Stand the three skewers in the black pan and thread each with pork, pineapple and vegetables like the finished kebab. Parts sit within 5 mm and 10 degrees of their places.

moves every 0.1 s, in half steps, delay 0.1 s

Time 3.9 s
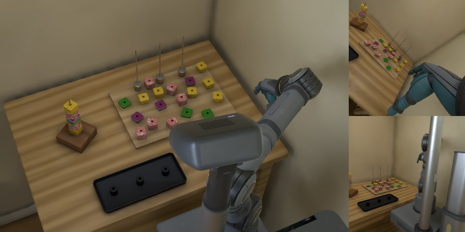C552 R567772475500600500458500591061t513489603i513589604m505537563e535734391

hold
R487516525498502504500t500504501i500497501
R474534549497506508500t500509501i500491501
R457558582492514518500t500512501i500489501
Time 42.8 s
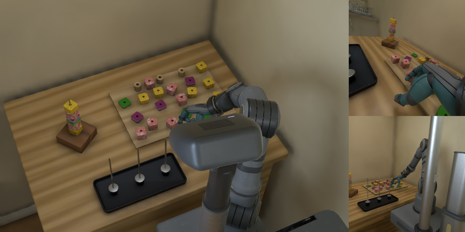C552 R518827495468588464426500567027t513512604i512566606m505536562e554737436

R599488621505580496500
R597490622502580496500
R597488622502578496500
R593490618502574496500
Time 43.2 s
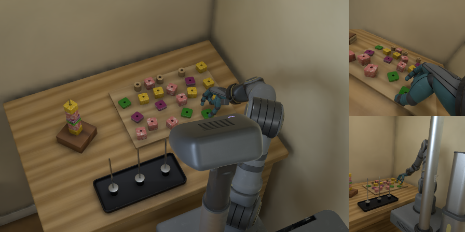C552 R534825516458589482463501593027t513512604i512566606m505536562e557738437

R580490605502556496500
R562492584502536499500
R538496554502518499500
R521498527
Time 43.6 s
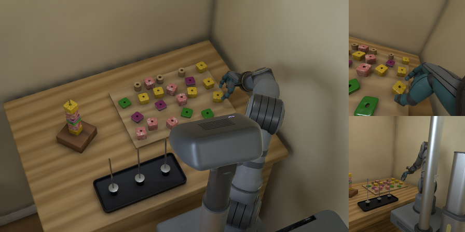C552 R546823533456590496492501600027t513512604i512566606m505536562e559742442

hold
hold
R498500501
hold
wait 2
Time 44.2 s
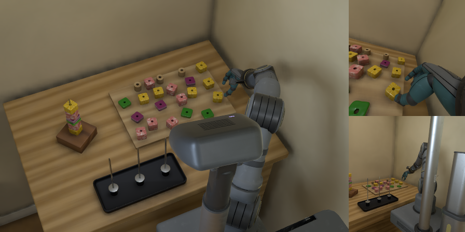C552 R548823535456590497494500600027t513512604i512566606m505536562e559743444

R497500500
hold
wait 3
R492508499
R482518500
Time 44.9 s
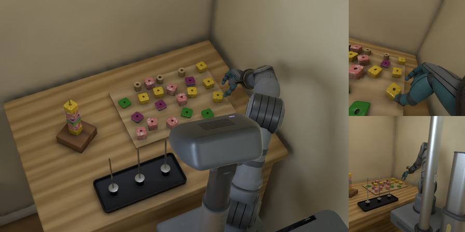C552 R548823535456590497494500600027t513512604i512566606m505536562e559743444

R473532499
R472542498500502500500
R480546498
R489542499
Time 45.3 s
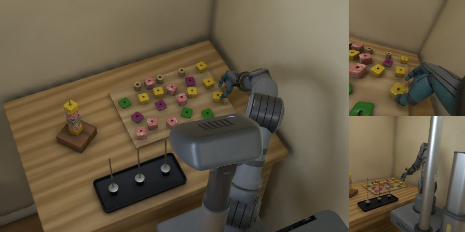C552 R544828535456590497494500600027t513512604i512566606m505536562e559744445

R497530500
hold
hold
hold
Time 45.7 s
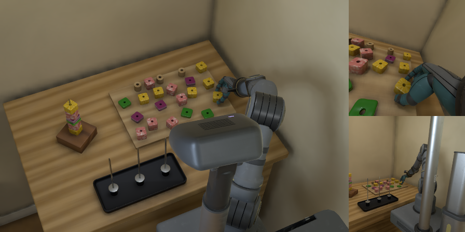C552 R543833534456590498495500600027t513512604i512566606m505536562e560745447

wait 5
Rt500505500i500495500
hold
Rt500505500i500494500
Rt500504500i500494500
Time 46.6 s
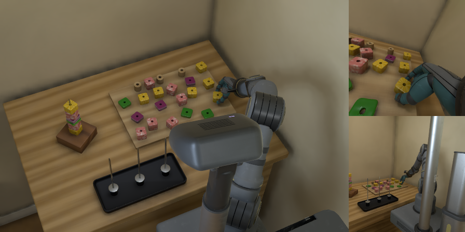C552 R543833534456590498495500600022t513515604i513563606m505536562e560745447

Rt500504500i500494500
Rt500502500i500496499
Rt500506499i501493498m500500498
Rt500508498i501492498m500500497
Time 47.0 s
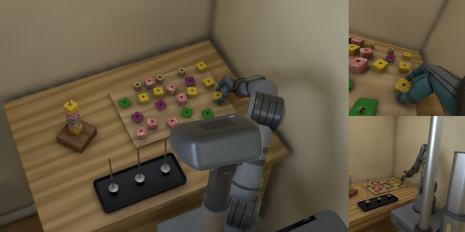C552 R543833534456590498495500600019t513517605i512559606m505536562e560745447

R500486500t500510498i501491498
R500464500t501510498m500500497
R494436490500496500500
R482408470500488500500m500500497
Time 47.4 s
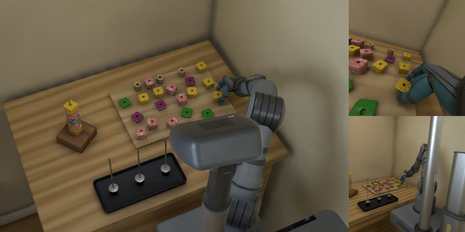C552 R543832534456590498495500600017t512518604i512559605m505536559e560745447

R467400446500470500500
R453408424500448500500
R444426413500430500500t501508499m500500498
R443438409499420498500
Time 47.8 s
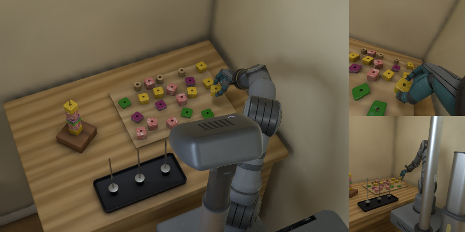C552 R539817527457590492482499598017t513518604i512559605m505536556e556738438

R442442410497416500500
R443442412497416500500m500501498
R442442410498414501500
R442442410498414501500
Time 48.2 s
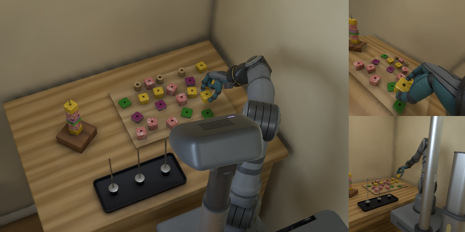C552 R530807512465590474441500581017t513518604i512559605m506537554e554736433

R442442410498414501500
R442442410498414501500
R442442410498414501500
R440442409498414501500
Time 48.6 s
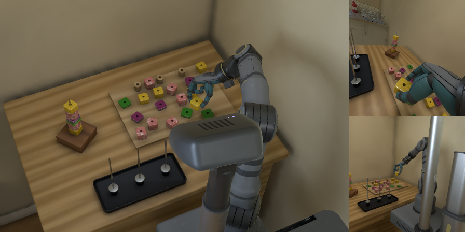C552 R521798497481590461411500545018t513518605i512558605m505537553e552735431

R439444407498416501500
R438446406500416500500
R435454403500416500500
R433462397498418501500
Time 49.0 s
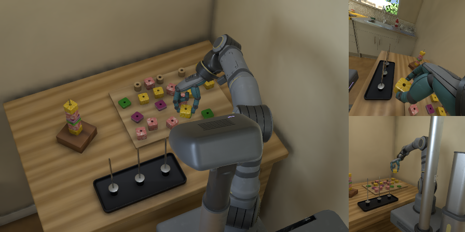C552 R512789482501590457400500499018t513518605i512558605m505537553e548734429

R436474397497428500500
R443486406497448500500
R457496429500468500500
R475500458
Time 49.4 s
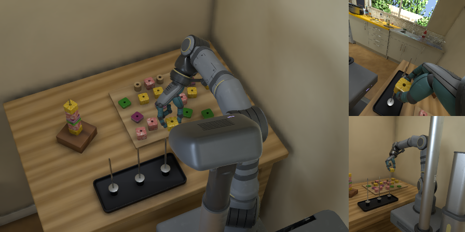C552 R502784465519590460409501458018t513518605i512559605m505537553e545733425

hold
hold
hold
hold
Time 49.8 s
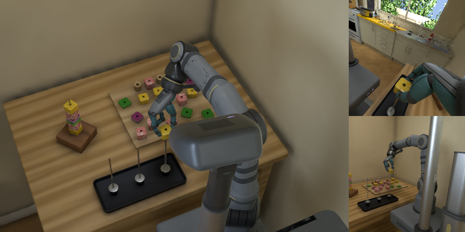C552 R498784460521590462412500453018t513518605i512559605m505537553e544733423

R500512500
R498524501
R498532501
R500534500
R501540502
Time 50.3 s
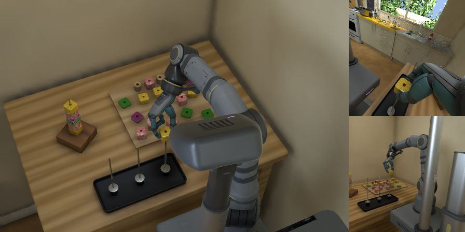C552 R498787460521590462412500453018t513518605i512559605m505537553e544733423

R501550502
R500572503
R500594500
R500612500
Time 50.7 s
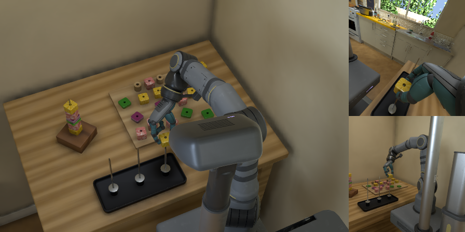C552 R498795460521590462412500453018t513518605i512559605m505537553e544733425

R501620502500500500500
R501620502
R501614502
R500594500
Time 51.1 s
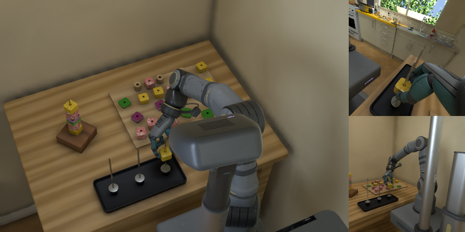C552 R498813460521590461412500453018t513518605i512558605m505537553e544736433

R500570500
R502540499
hold
R501506502
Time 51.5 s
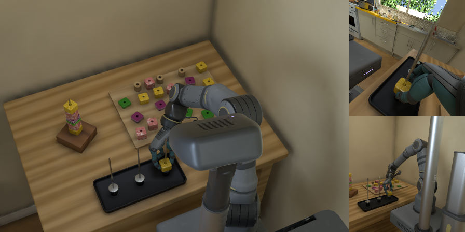C552 R498827460521590461412500453018t513518605i512558605m505537553e544739440

hold
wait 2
R500500500t500505499i501496499
Rt499500500i500499500
Rt500499500i500501500
